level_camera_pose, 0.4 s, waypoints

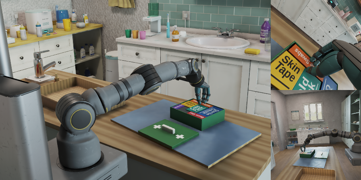R 278 583 1434, 2 100 2, 76 -3 65, 12, tips 13 24 105, 18 49 106, 3 48 106. Base. Camera 657, -1 34 94, 100 3 0
R570646608502600502576497565012t500500500i500500500m500500500 B500500500

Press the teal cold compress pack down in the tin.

R569647610502600502576497565004t500506500i500497499m500499499
